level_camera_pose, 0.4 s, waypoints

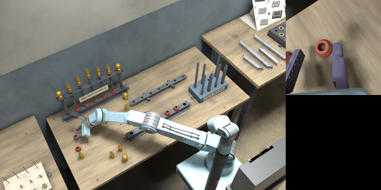R -479 1514 925, -81 58 -12, -15 0 99, 47. Base. Camera 1562, -4 79 61, 100 6 0
R380878481419558488485500599047 B500500500

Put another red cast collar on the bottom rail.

R376887479419557488485500599047
